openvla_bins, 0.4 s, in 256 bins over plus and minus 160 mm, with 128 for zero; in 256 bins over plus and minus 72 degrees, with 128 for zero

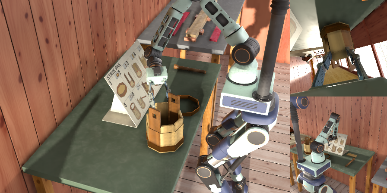R 71 31 1545, 12 85 -52, 99 -9 8, 57. Base. Camera 1856, -3 -82 -57

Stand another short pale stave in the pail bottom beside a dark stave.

129 140 131 132 128 128 88 128 128 128
